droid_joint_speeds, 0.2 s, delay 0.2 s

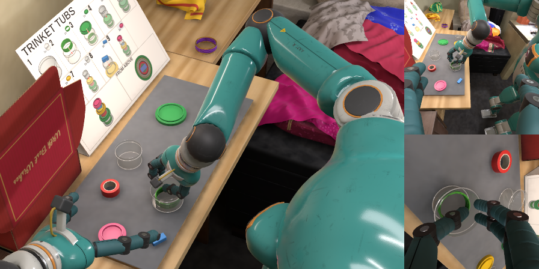R joints 81 66 -80 135 -133 91 -65, 429 -219 62, 47 -21 -86, 78 -35 51, 7, tips 0 -13 145, 12 11 146, -12 11 147. L joints 56 45 -5 111 -64 87 -120, 394 77 305, -18 -89 -43, -98 16 7, 126, tips 0 75 145, 12 -74 147, -12 -74 147. Torso joints 461. Base. Camera 80 581 1048, 22 -68 -70, -95 -32 1

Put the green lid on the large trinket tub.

[0.06, 0.10, 0.10, 0.07, 0.17, -0.02, -0.02, 0.94, 0.000, 0.000, 0.000, 0.000, 0.000, 0.000, 0.000, 0.000, 0.000, 0.00, 0.00, 0.00, 0.00, 0.00, 0.00, 0.00, 0.00, 0.000, 0.000, 0.000, 0.000, 0.000, 0.000, 0.000, 0.000, 0.000, 0.000, 0.000, 0.000, 0.00]
